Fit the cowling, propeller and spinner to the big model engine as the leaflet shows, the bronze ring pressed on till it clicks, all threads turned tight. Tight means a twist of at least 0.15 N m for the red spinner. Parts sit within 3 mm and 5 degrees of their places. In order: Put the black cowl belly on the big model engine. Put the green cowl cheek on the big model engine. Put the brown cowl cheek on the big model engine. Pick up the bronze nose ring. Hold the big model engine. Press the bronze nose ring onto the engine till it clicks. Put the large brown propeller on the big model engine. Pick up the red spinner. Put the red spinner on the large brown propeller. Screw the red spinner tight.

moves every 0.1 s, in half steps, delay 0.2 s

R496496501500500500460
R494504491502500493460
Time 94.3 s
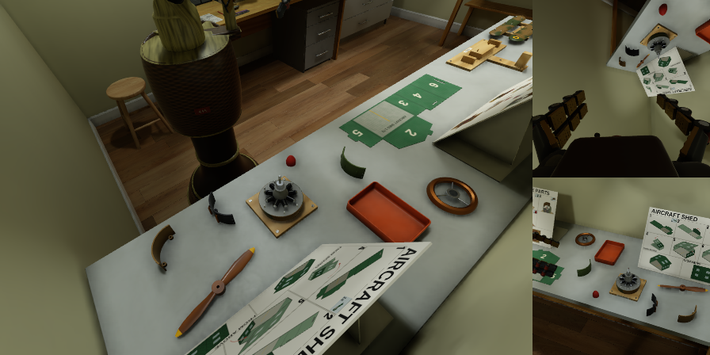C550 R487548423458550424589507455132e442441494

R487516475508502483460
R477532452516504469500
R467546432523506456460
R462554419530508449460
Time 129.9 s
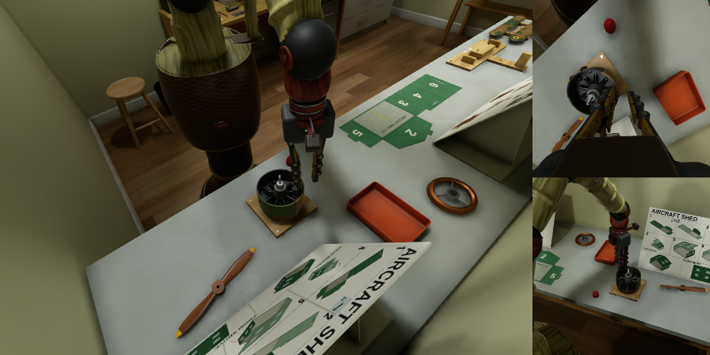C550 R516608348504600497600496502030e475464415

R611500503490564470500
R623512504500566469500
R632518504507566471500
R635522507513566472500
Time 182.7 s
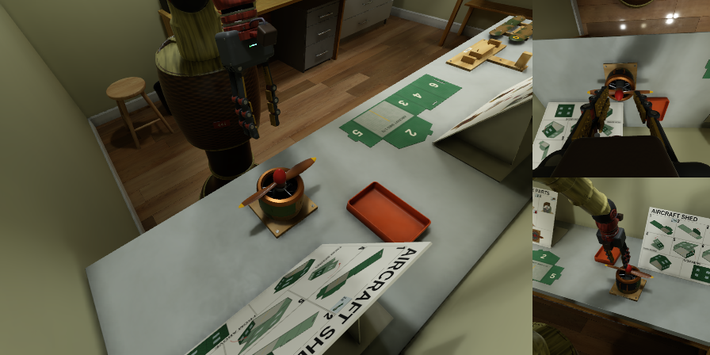C550 R492583363512596475580506559050e450444451

hold
hold
hold
R497496503
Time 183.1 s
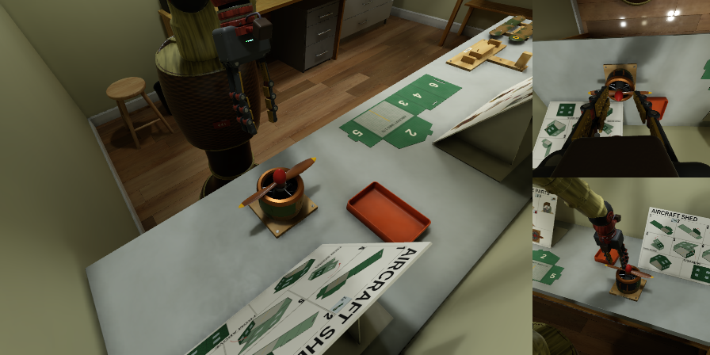C550 R491582365513595473580506559050e449444454

hold
hold
hold
hold
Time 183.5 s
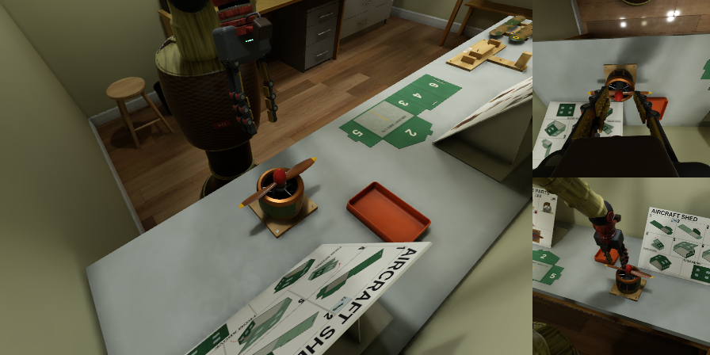C550 R490582366513595473580506559050e449444454

hold
hold
hold
hold
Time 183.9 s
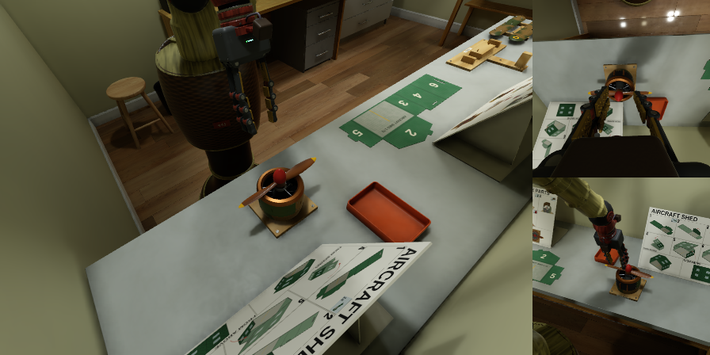C550 R490582366513595473580506559050e449444454

hold
hold
hold
hold
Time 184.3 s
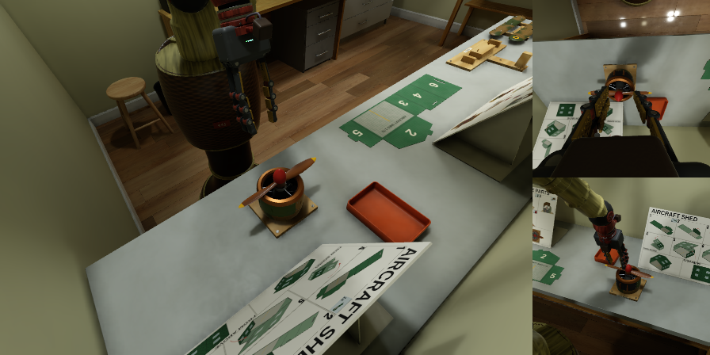C550 R490582366513595473580506559050e449444454

done
